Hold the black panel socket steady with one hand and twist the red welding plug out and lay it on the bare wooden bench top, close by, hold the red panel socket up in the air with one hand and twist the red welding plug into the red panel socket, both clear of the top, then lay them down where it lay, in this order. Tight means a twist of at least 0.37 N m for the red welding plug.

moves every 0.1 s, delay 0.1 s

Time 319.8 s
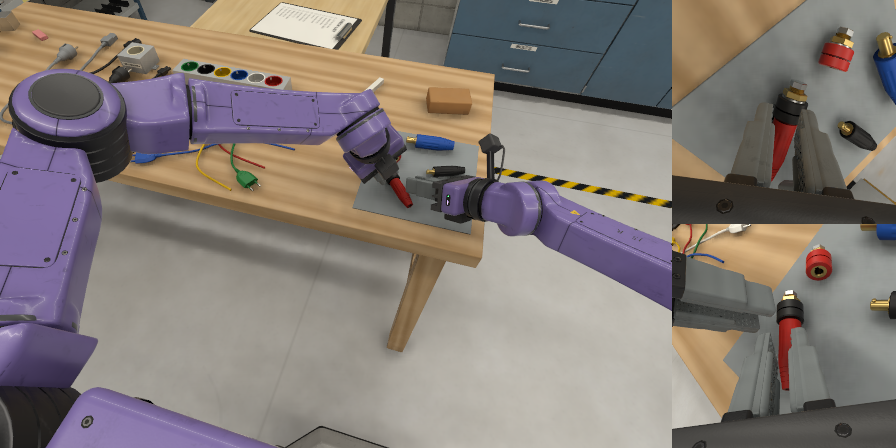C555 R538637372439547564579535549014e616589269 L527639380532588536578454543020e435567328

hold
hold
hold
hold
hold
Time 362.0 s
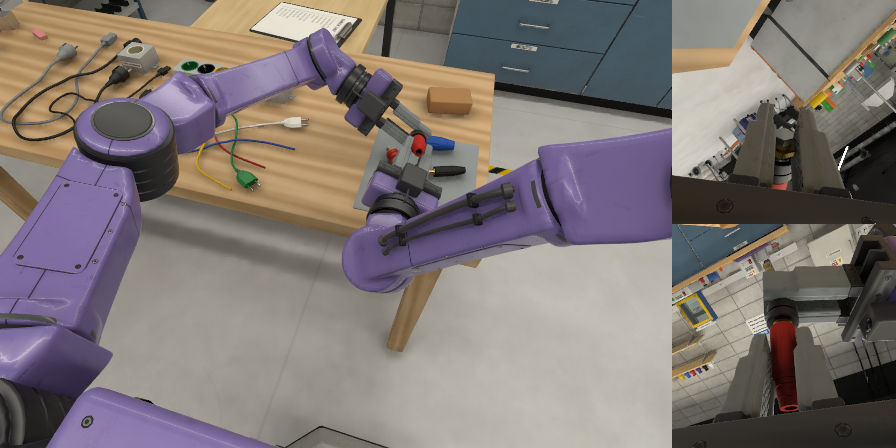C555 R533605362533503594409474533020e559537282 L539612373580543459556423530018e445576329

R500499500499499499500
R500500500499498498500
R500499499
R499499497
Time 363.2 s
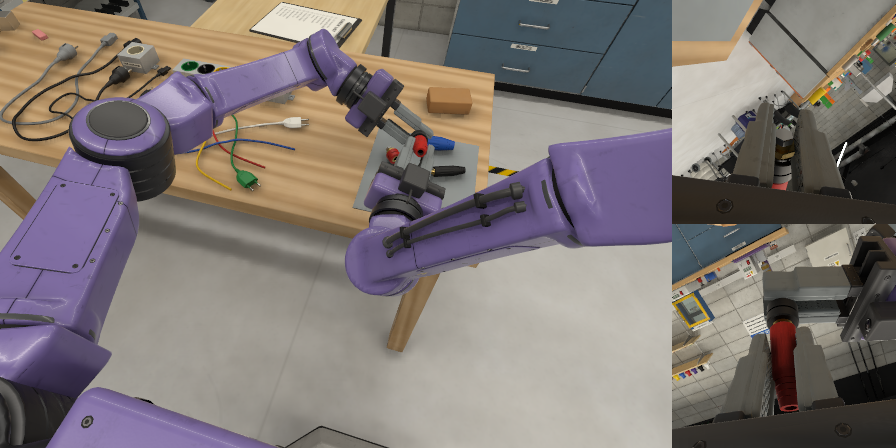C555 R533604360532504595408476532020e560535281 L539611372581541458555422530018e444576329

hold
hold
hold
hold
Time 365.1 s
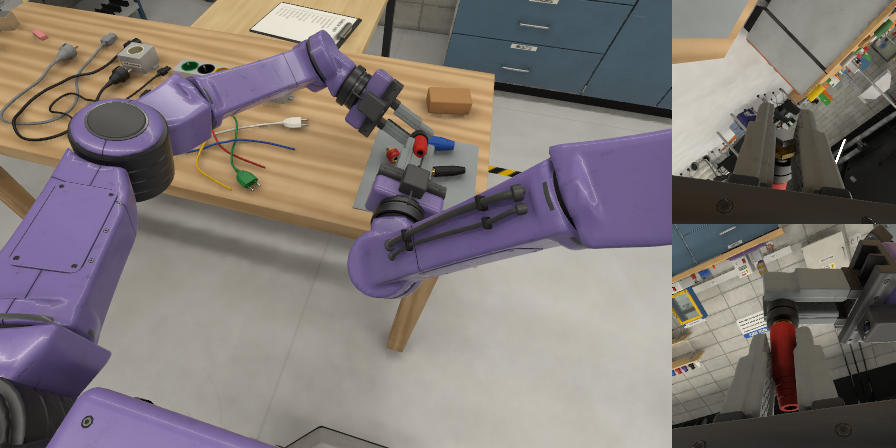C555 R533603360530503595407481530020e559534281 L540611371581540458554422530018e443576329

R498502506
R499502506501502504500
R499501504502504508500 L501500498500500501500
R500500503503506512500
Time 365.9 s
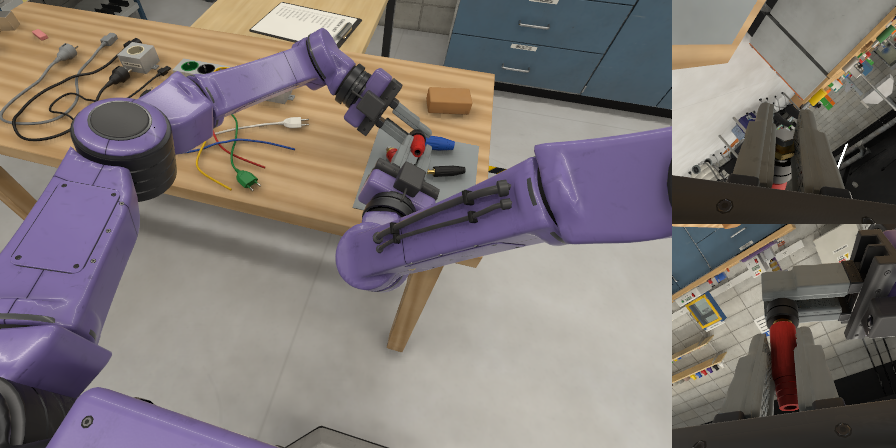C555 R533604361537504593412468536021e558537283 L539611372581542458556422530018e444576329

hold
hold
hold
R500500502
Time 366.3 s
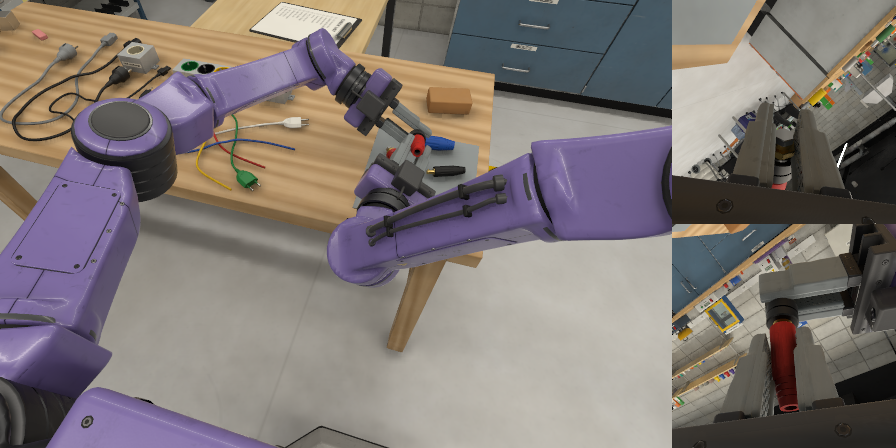C555 R533604361541505591417460539020e559538283 L539611372581542458556422530018e444576329

R500499500500499501500
R499498498500499500500
R499497496
R499496494
R498496493500498500500
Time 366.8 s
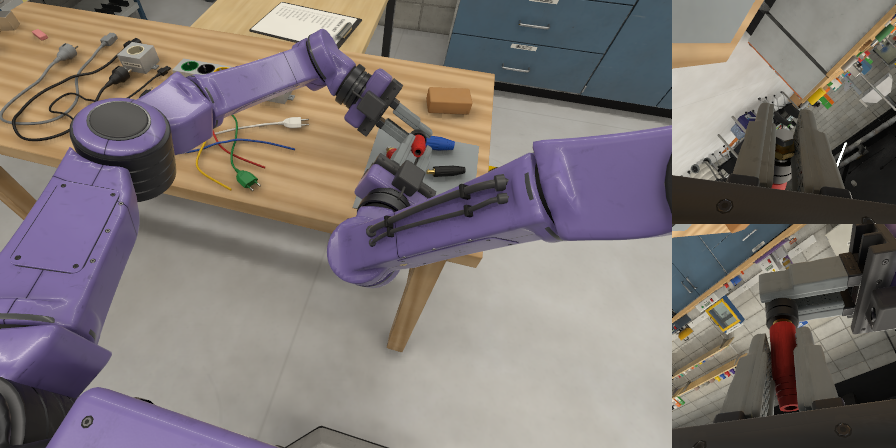C555 R533604361541506591417461539020e559538283 L539611372581541458555422530018e444576329

R498496493
R497497494500498499500
R497497494
R496498495500498498500
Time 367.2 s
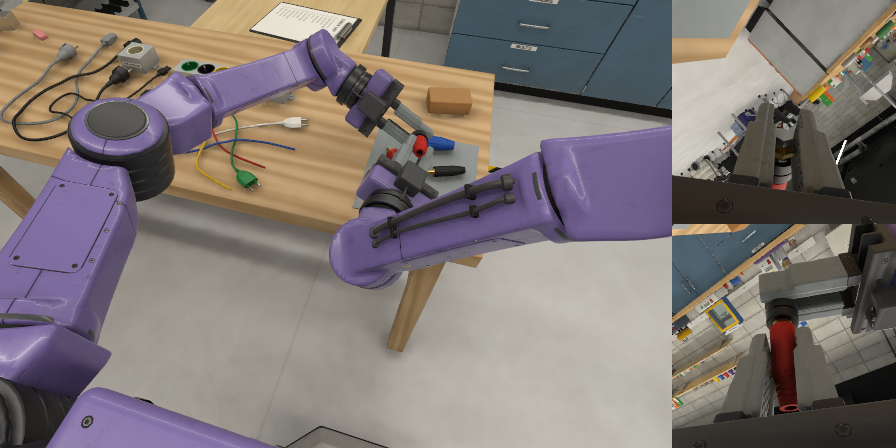C555 R533603360540506591417461539020e559537282 L540611371581540457555422530018e443576329

R496498495
hold
R497498495501498498500
hold
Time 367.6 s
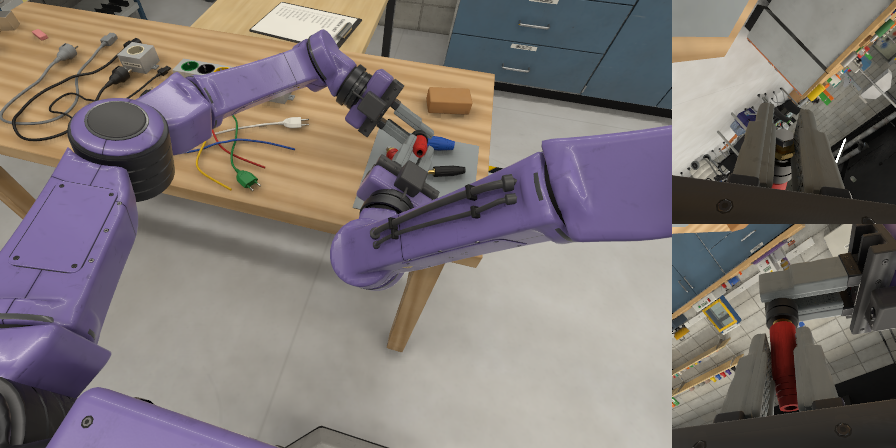C555 R533603360539506592416463539020e559536282 L540610371581540457555422530018e443576329

R496498494500498498500
R496498494500498498500
R496498494500498498500
R496498494500498498500
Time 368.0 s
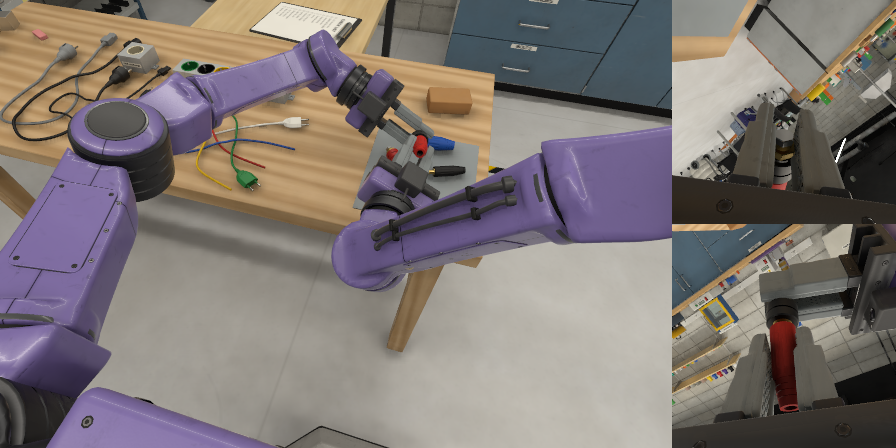C555 R533603360539505592415464538020e559536282 L540610371581540457555422530018e443576329

R496498494500498498500
hold
hold
R497499498
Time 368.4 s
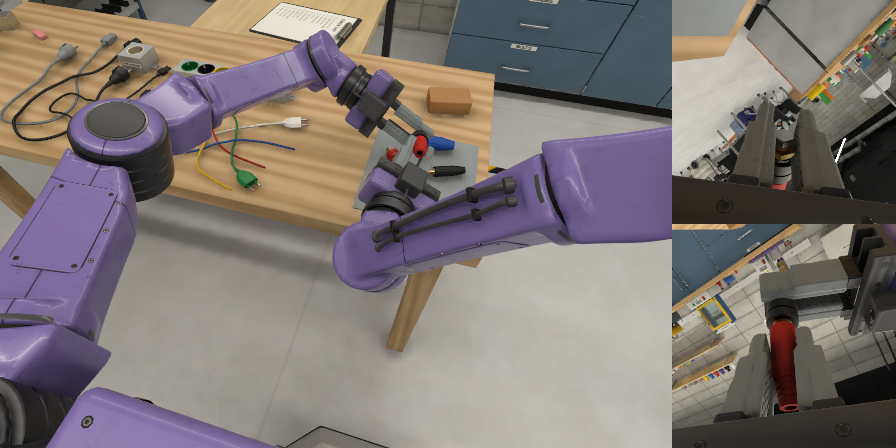C555 R533603360538505592414466537020e559536282 L540610371581540457554422530018e443576329

R497501501
R497502503
R498502503
R498501502
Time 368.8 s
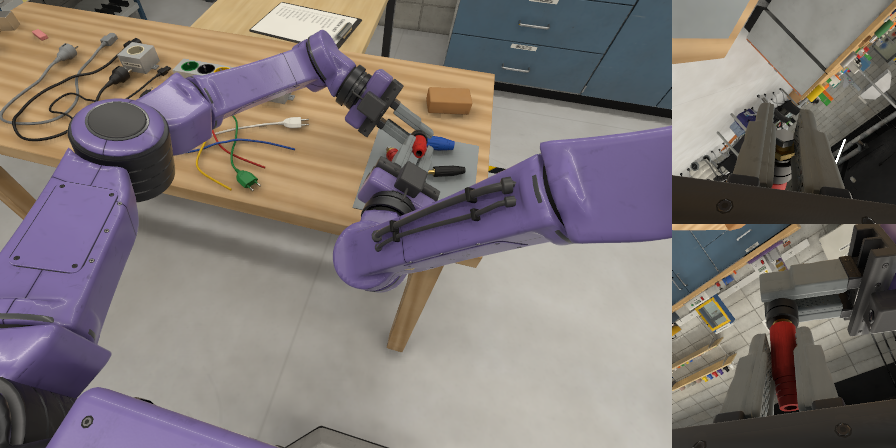C555 R533603360538505592414466537020e559536282 L539611371581540458554422530018e444577329

R499500501501501503500
R499499501504510520500
R498499501509522541500
R498499501513531559500
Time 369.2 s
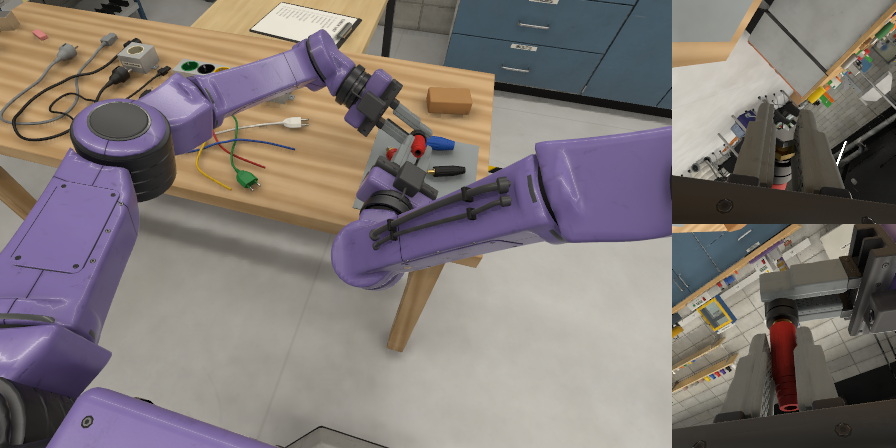C555 R533604361540505592416462539021e559537283 L539611372581541458555422530018e444576329

R498499501514534565500
R499499501512528554500e521524512
R501499500508519537500
R501500500504510520500
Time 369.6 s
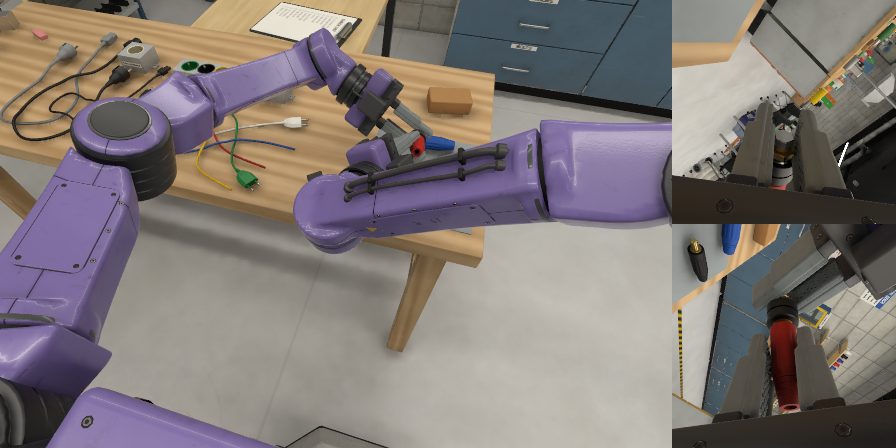C555 R532603361559526577470419550021e564544287 L539611372581542458556422530019e444576329

R501500500502505509500
R500500500
hold
hold
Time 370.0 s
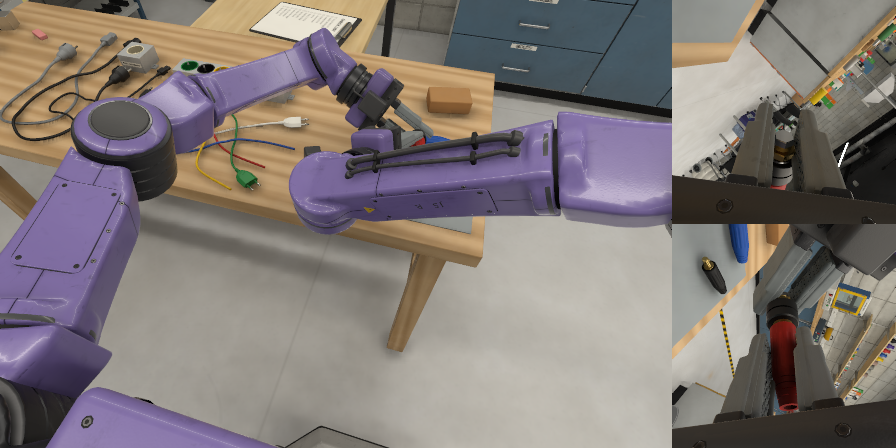C555 R532603361560533573487414549020e566547288 L539611372580542458556423530019e444576329

hold
R500500500501499501500
R500500500501498501500
R501500500502497500500
R501500499502496500500
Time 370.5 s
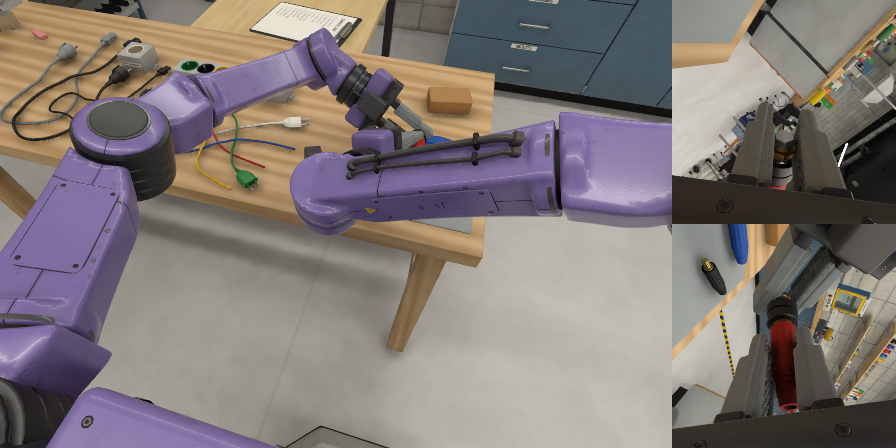C555 R532603361560532573487414549020e566546288 L539611372581542458555422530019e444576329

R501500499502495499500
R500500499502495499500
R500500500
hold
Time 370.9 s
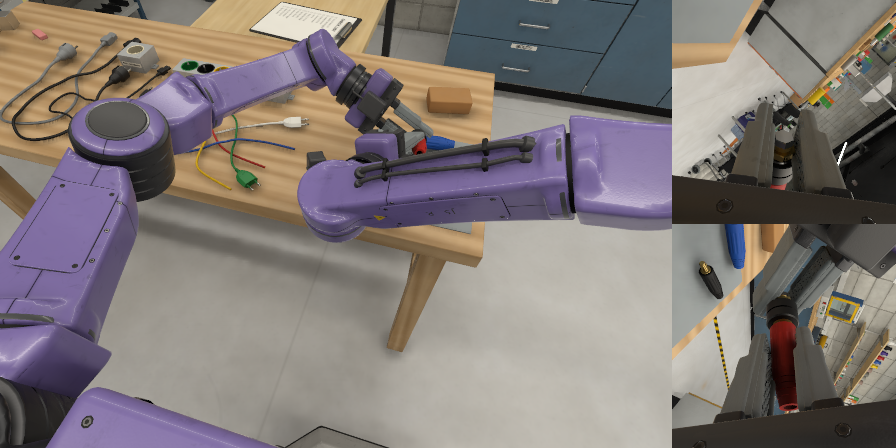C555 R533603361556531577484413546020e568546288 L539611372581541458555422530019e444576329

hold
hold
R500500500500497495500
R499500500499495490500
R499500500498493486500
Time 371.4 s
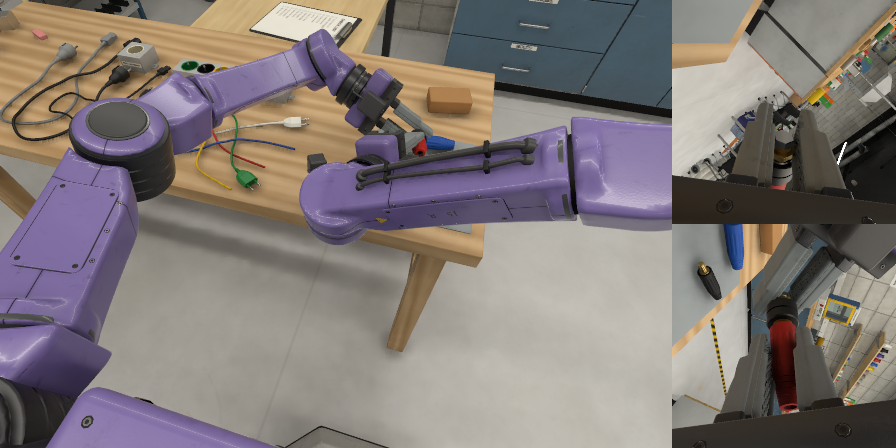C555 R533603361556529578482413546020e568546287 L539611372581541458555422530019e444576329

R499499500498492485500
R499499500498491485500
R499500500498491485500
R500500500498492484500
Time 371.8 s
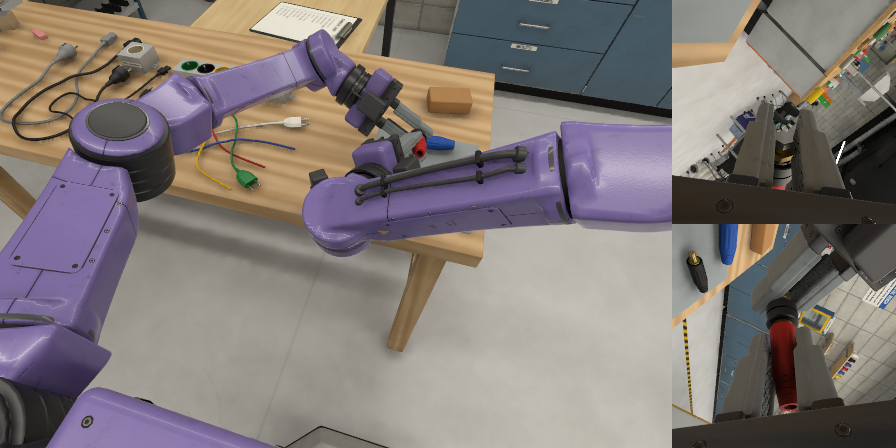C555 R532603361553523581465418546020e566544287 L539611372582540458554422530018e444576329

R500500500498492484500
R500500500498494488500
R500499500499496492500
R500499500
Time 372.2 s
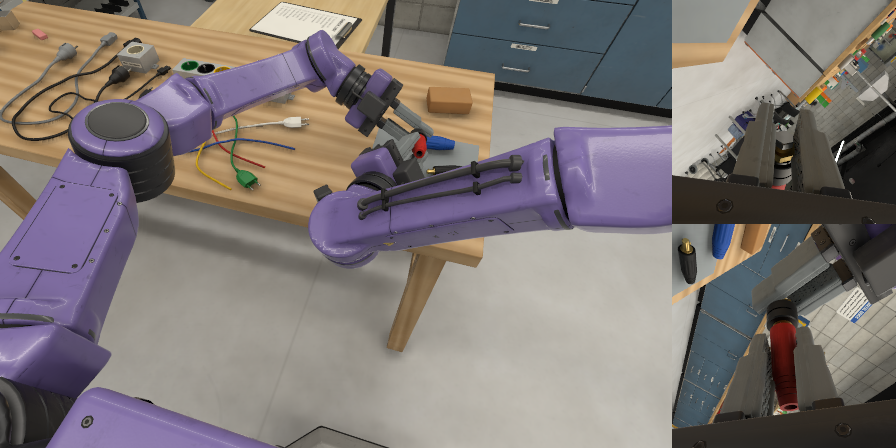C555 R532603361550517585451425545020e565542286 L540611372582540459554421530018e443577329

hold
hold
R501499500498488477500
R501499500495478457500
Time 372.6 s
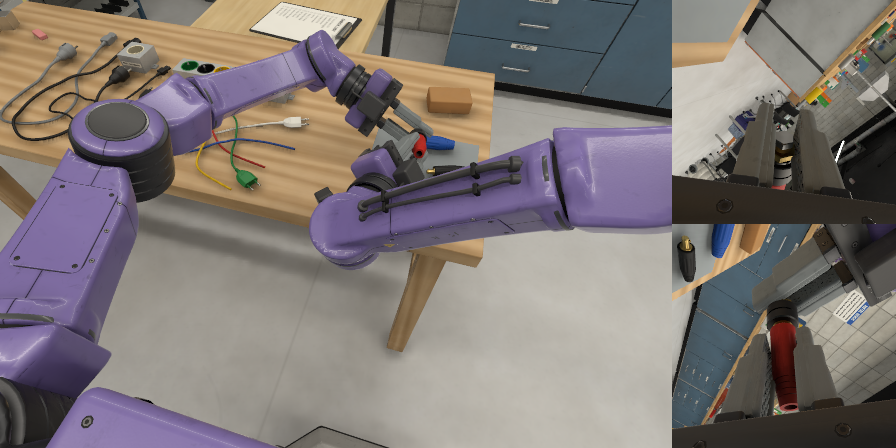C555 R532603361550517585449427544020e564542286 L540611372582540459554421530018e443577329

R501499500494473447500e483479488
R501499500494476451500
R501499500497484467500
hold
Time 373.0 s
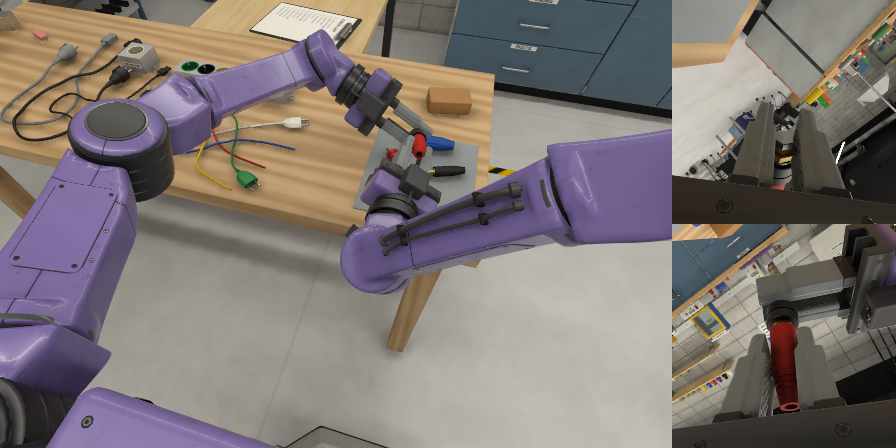C555 R533604361531503595411466530021e561537283 L539611372582540459554421530018e443577329

R500499500500496492500
hold
hold
hold
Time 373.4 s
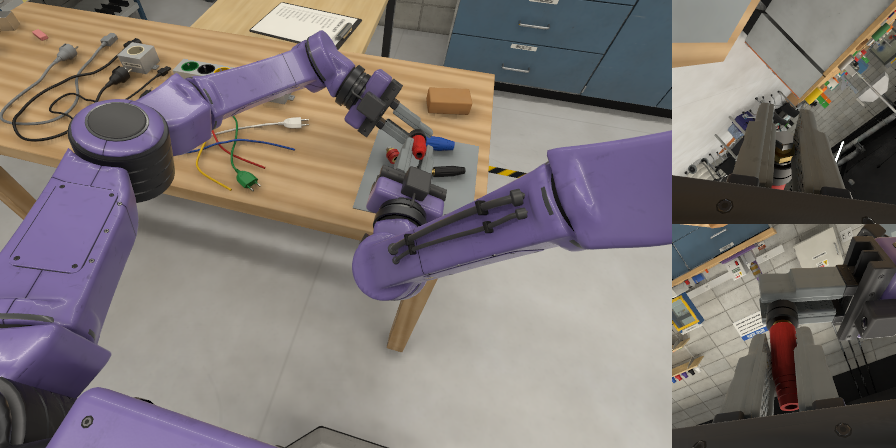C555 R533604361527501596407475527021e559535281 L539611372582540459554422531018e443577329

R499499501
R499501503501499501500
R499502504
R500503506501500501500
R501504507
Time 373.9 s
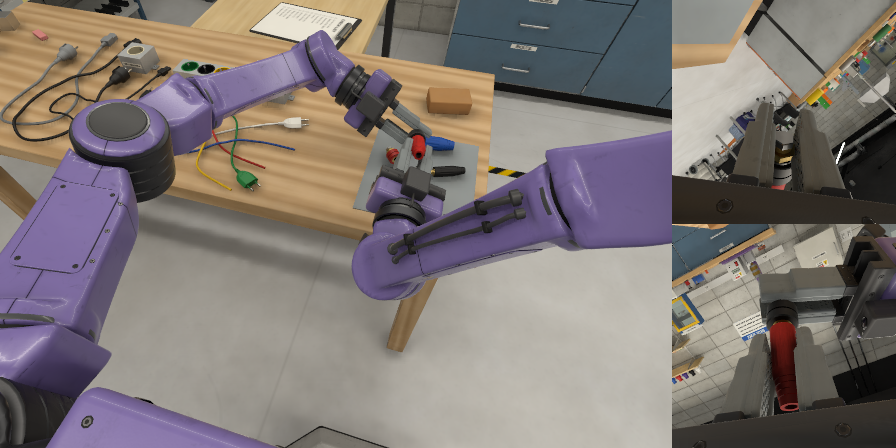C555 R533605361527501596407474526021e559535282 L539612372581541459555422530018e444577329

R501504508
R501504510
R501504511
R502505512
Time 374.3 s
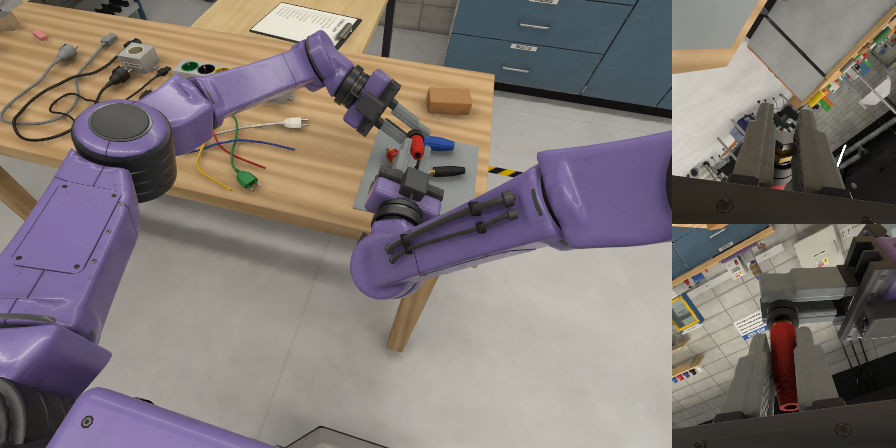C555 R533605362527500596407474526021e558537282 L539612373581542460555422530018e444577329

R502506513
hold
R503505512
hold
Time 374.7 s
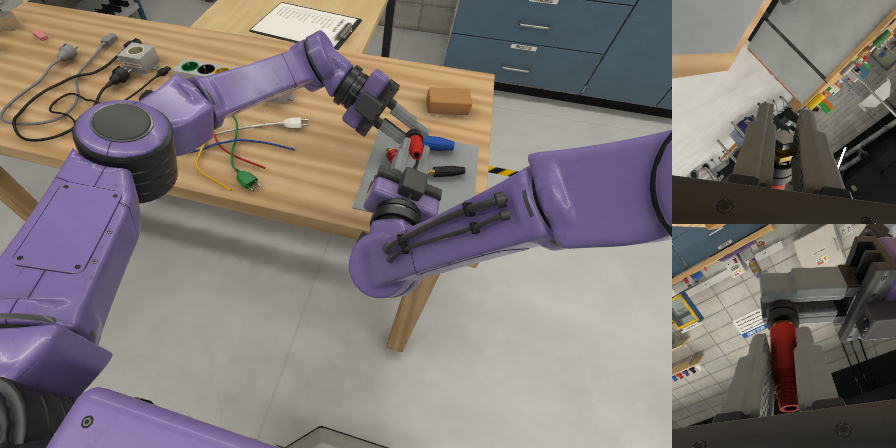C555 R532606363528499596407474526021e557538283 L538613374582542460555422530018e444577329

hold
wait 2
R502500505
R502498501
R501496497499499501500
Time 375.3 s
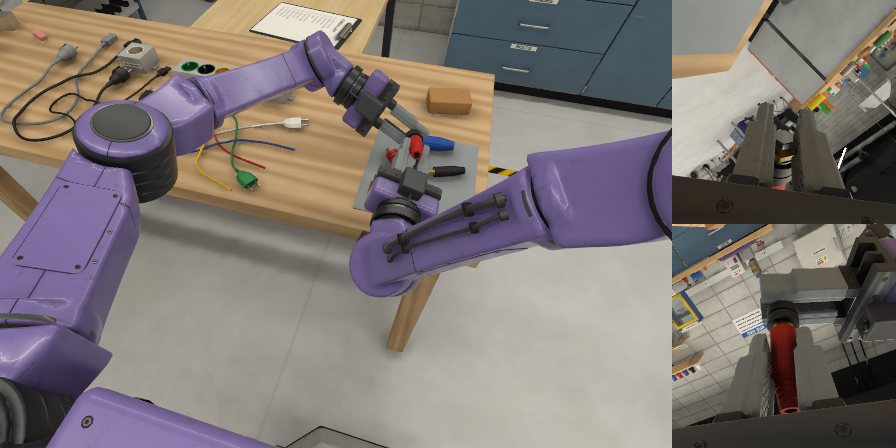C555 R533606363528499596407474526021e557538283 L539613374581542460555422530018e444577329

R500495495499499501519
R500496496
hold
hold
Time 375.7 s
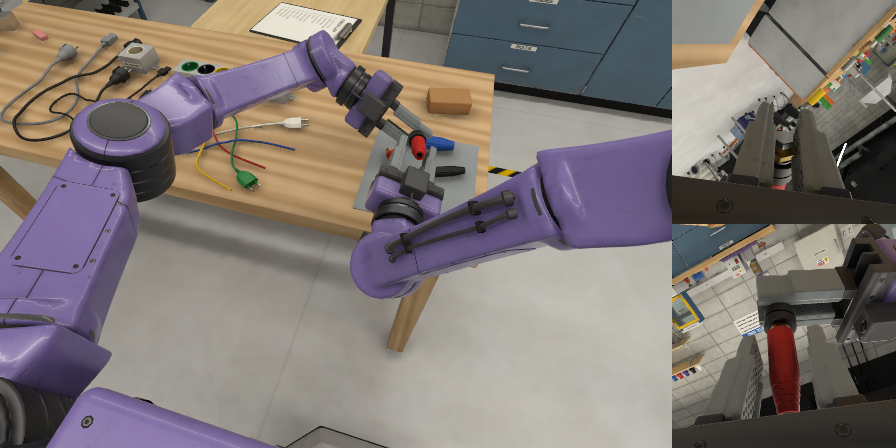C555 R533605362528500596407474527039e558536282 L540612372581541458555422530018e444576329

R499500497
R497499491500500501500
R495497481501501503500
R491494467501503505500
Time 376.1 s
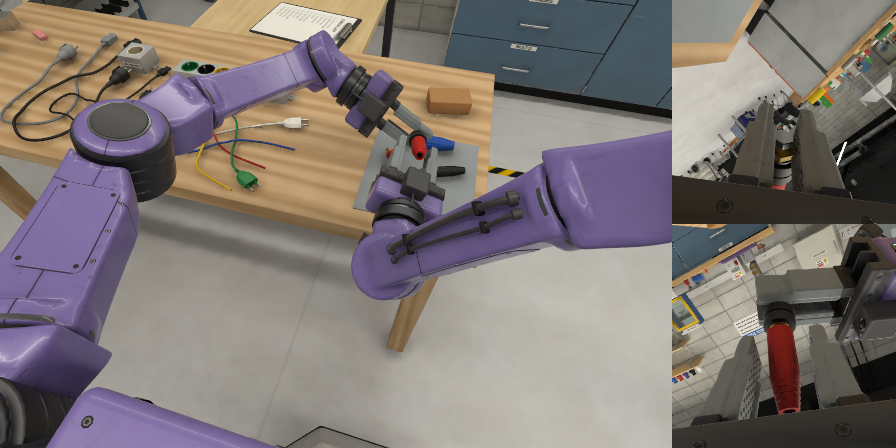C555 R533605361527500596407474526039e558536282 L540612372581541458555422530018e444577329

R490492456502505509500
R494491459503509518500
R501491468504514527500
R508492480505518536500e521504504
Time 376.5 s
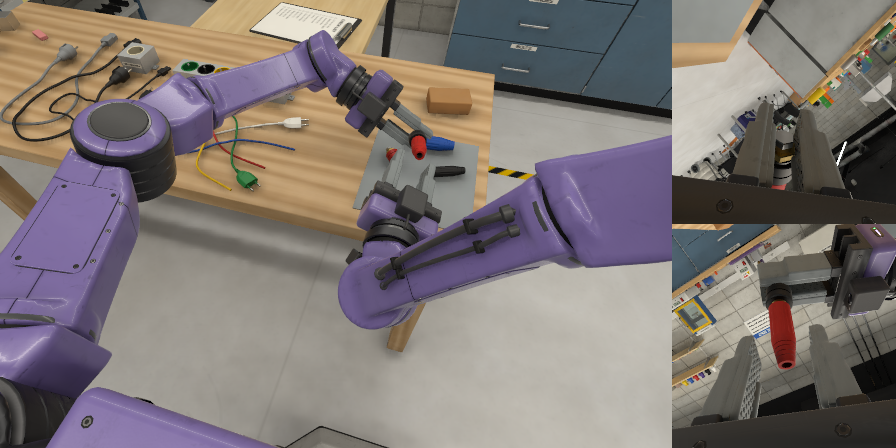C555 R530602348532502595413462531039e557531279 L540611372581541458555422530018e444577329

R511495488505521540500e528509508 L500500500502500500500
R514496493506522542500e533513509 L500501501511500497500
R514497496506522543500 L500502500521501494500
R514497497506522543500 L499503500530501491500
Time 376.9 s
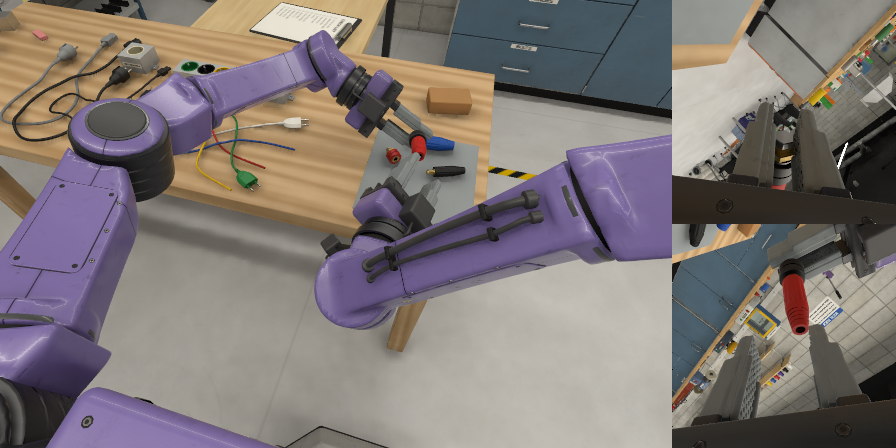C555 R533600344547513587440432542039e563533280 L539612372581542459555421528018e443576329

R514498498506522543500 L499504500534501490500
R514499499506522542500 L500503501536501489500
R514502500506520542500 L500504501536501489500
R513506503503514543500 L500504501536502489500
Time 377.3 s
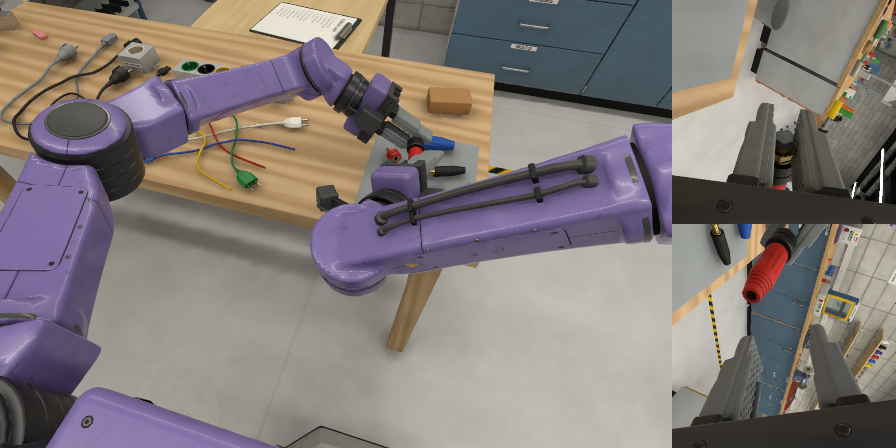C555 R537600344556532576488412546039e576539282 L540613372585545474546411498018e433576329

R511511507500505543500 L500504501536502489500
R511519512497495543500 L500504500536502489500
R511525516496487543500 L500504500536501489500
R512529519496483544500 L500505500536501489500
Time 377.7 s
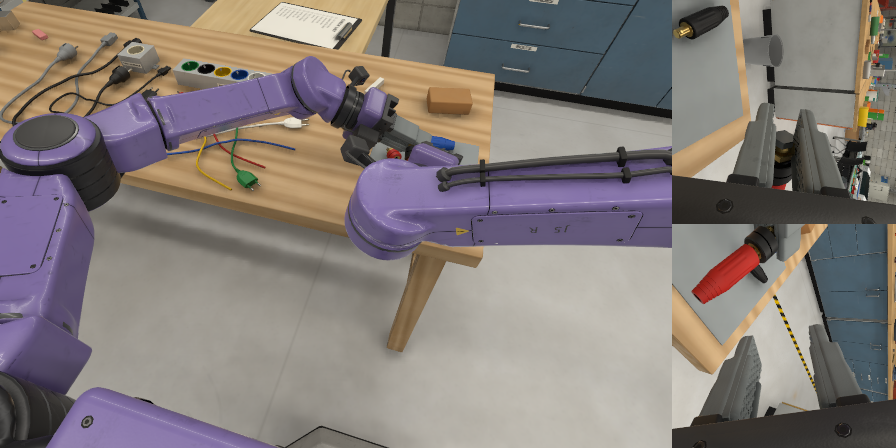C555 R540602345543556571534417545039e595551282 L540614372590542489535415462018e425580327

R511530519497481544500 L500504500536501489500
R511530519497480544500 L499505499536501489500
R511529518497480544500 L499506499536501489500
R511527517497479544500e531559449 L499506498536501489500
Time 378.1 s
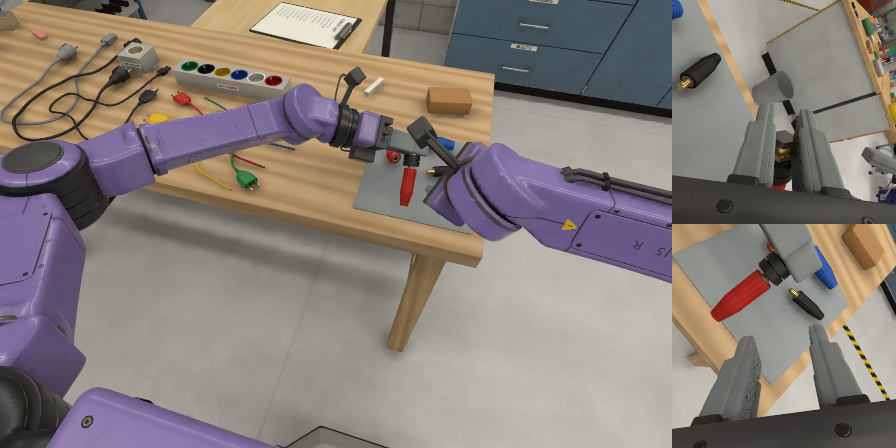C555 R543612351499570572559443557039e617575270 L539616372595532503525433430018e418587324

R510525517498479545500 L499507499536501489500
R510522517498480545500e509548467 L499507498536502489500
R510520517499482543500e498549479 L499508498535502489500
R507520519500486537500e489547492 L499507498534501489500
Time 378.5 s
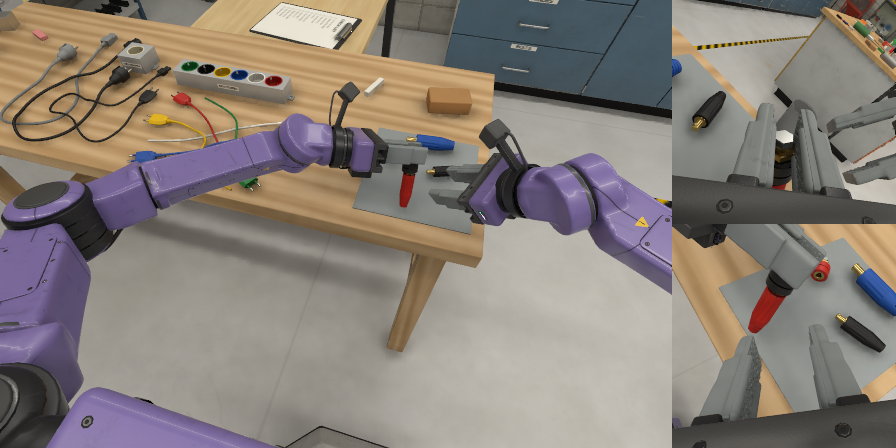C555 R546621356451562562563476574039e625592256 L539618372598518512518463409018e416601320

R500524520501489529500 L498507498532501490500
R490526520501493519500 L498505499524500492500
R482527518
R480523515
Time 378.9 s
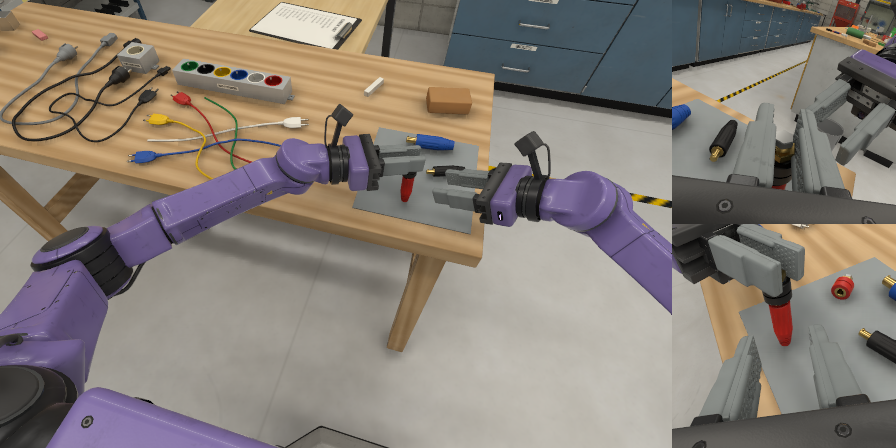C555 R547628362426541553557498582039e620605255 L539620371599503514514494401018e418615313

R483519511 L500500499
R489512507
hold
hold
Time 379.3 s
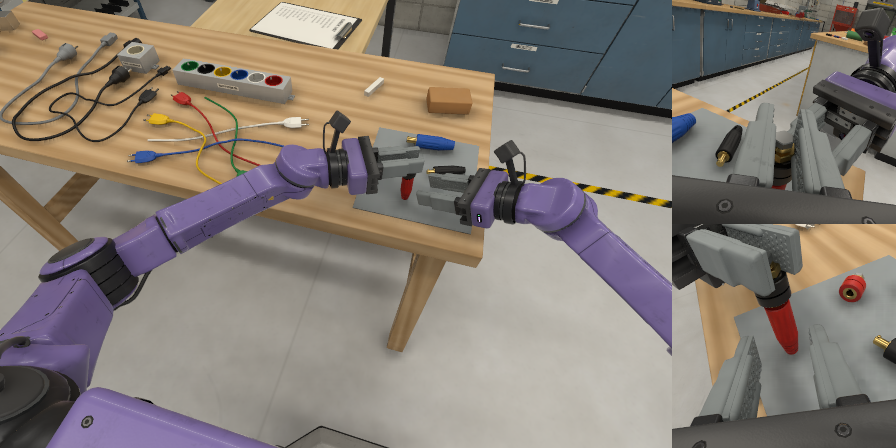C555 R542634366423538552556500583039e615610260 L539621371599500514514499401018e419617312

hold
L500500500501500500500
hold
hold
hold
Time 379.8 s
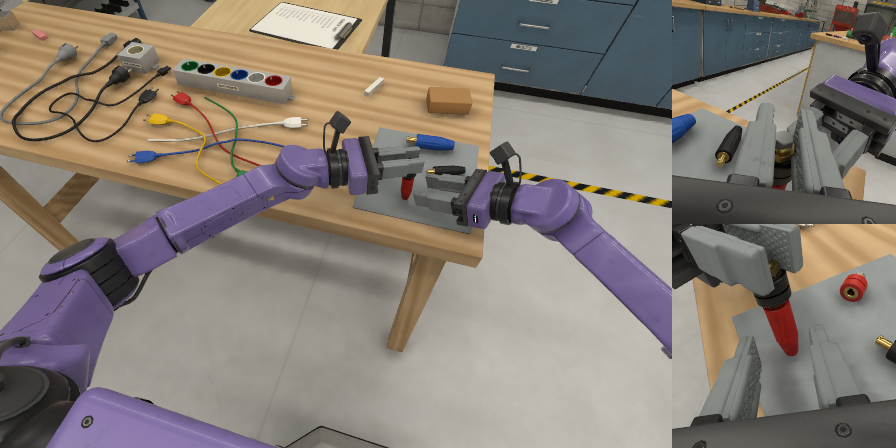C555 R541635367424538552556500583039e615610260 L539621371599500514514500401018e419618312

L500503500
L500506500
L501509501499500501500
L502511502
L502512502498500502500
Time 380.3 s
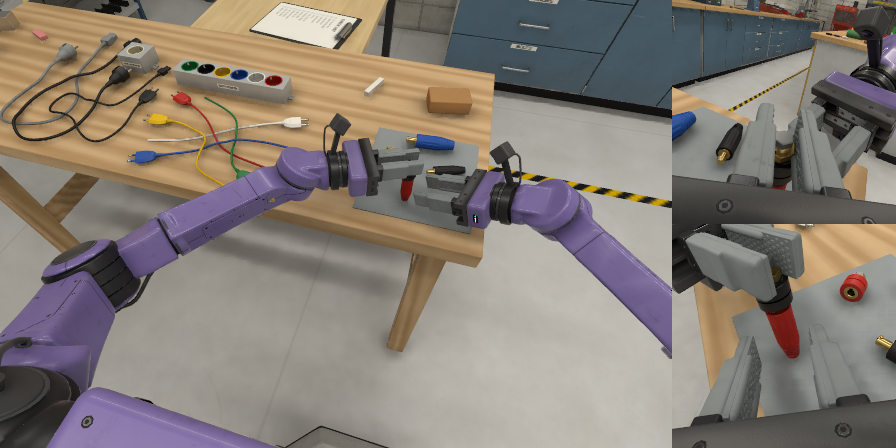C555 R541635367424538552556500583039e615610260 L539622372599500514514499401018e419618311

L503515502
L503518503498500503500
L503521504498501504500
hold
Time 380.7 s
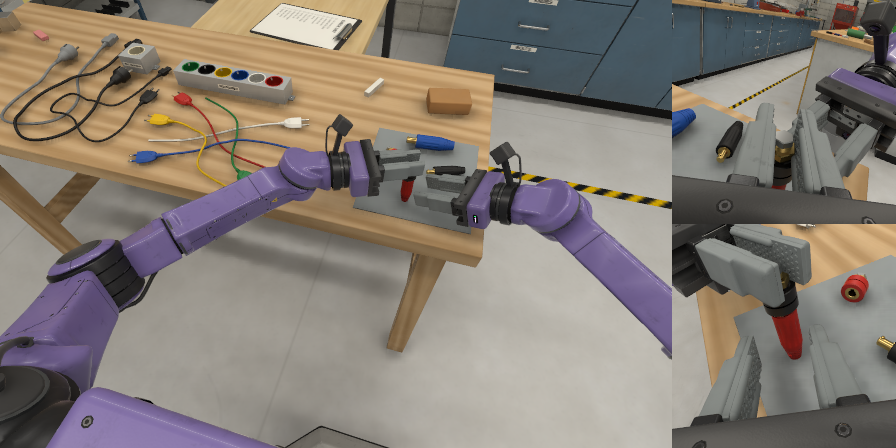C555 R541635367424538552556499583039e615610261 L540623373599501514514499401018e421619313

hold
L499520503
hold
hold
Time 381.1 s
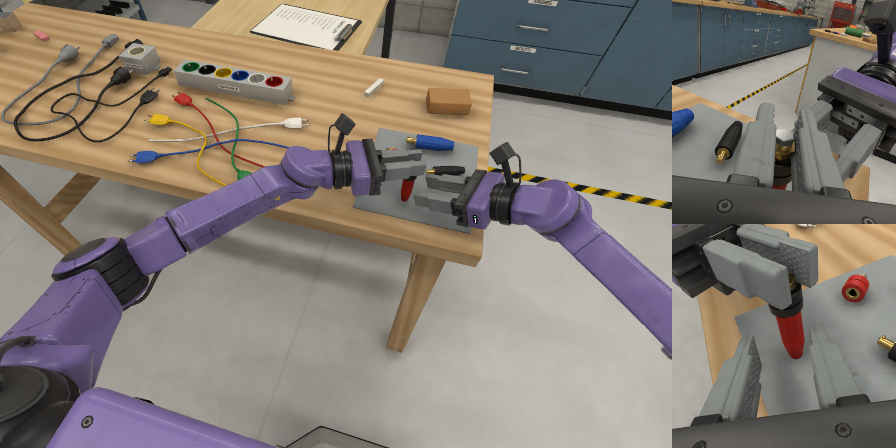C555 R541635367424538552556499583039e615610261 L541623374599501513513499401018e422619314

R497506509 L499521502
R492510514499500501500 L499522502
R486513519 L500523502
R481514520 L500524502
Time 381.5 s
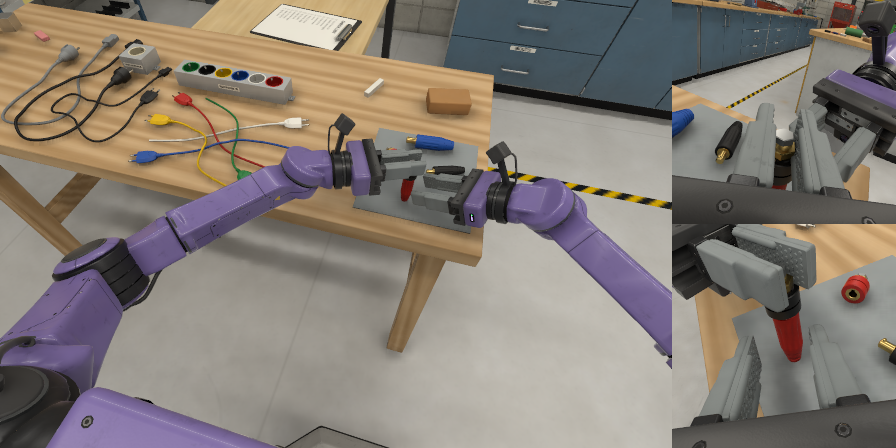C555 R540636369423537552556500583039e614611263 L541623374599501513513499401018e422619314

R482512518499500500500
R485510514
R492507510
hold
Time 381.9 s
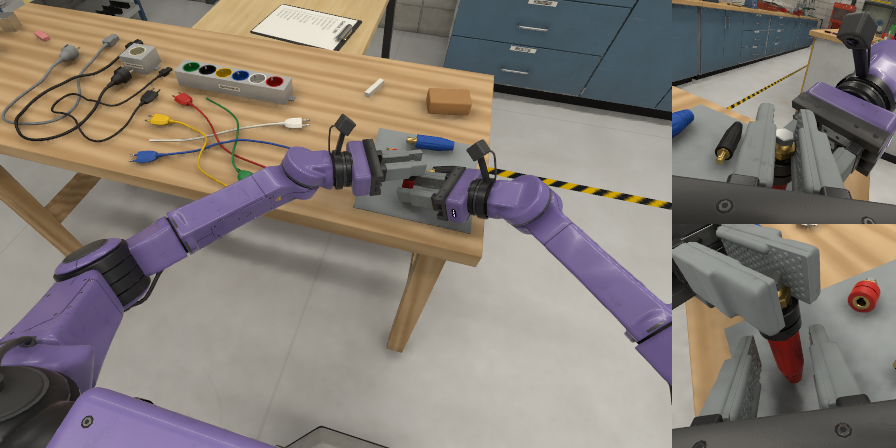C555 R535639374423537552556500583039e608612268 L541623374599501513513499401018e423619314

hold
hold
R501503504500500500460
L499524503
hold
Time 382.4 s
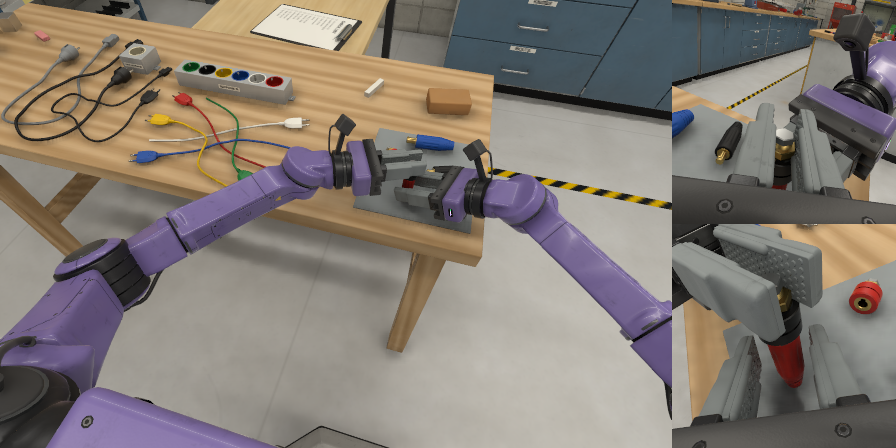C555 R534639374423538552556500583032e607613269 L541623374599501513513499401018e423619314

L499524503
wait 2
R500506503 L499525503
R500508504 L499525503498500504500
R500509504 L500525502498507504500e506497504
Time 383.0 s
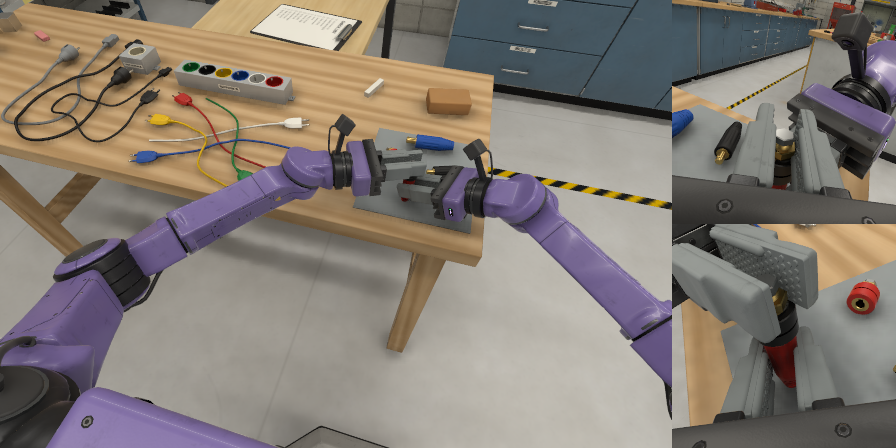C554 R534639375423537552556500583020e607613269 L541623374599501513513500401018e422619314

L500526501498515504500e514493510
L500526501497521504500e522489515
L500526501498524504500e529487517
L499526501498525504500
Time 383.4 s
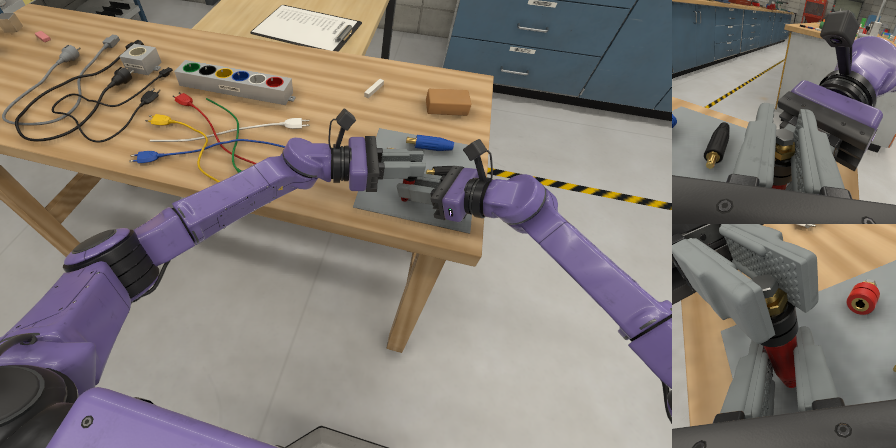C554 R534640375423537552556500583020e607613270 L541624373600501497497499400018e426617317

L499525501498524504500
L499525502498517504500
L499525503
hold
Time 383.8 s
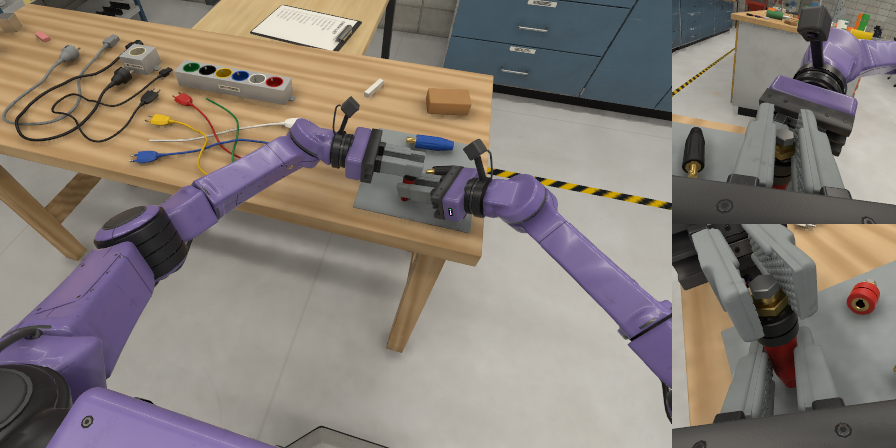C554 R534639375423537552556500583020e607613270 L541623372596501473473499404018e436611323

hold
L499525504499500504500
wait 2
R500505503 L499519503499500503500
R500502502499498500500 L500513502
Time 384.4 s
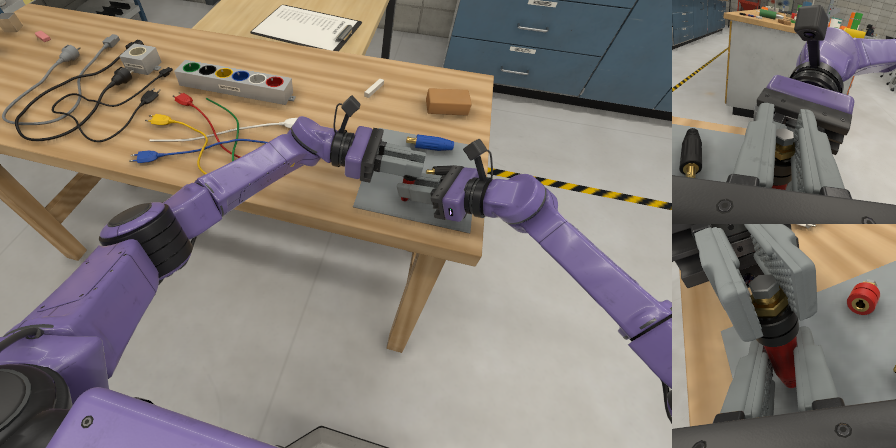C554 R534639375423537552556500583020e607613270 L541623372596500472472499404018e438610323

R500502501499490500500 L500512502499502502500
R499502500499481500500 L500512501500505502500
R499502498500472500500 L499512500500507502500
R499502498500468500500 L499512500500508502500
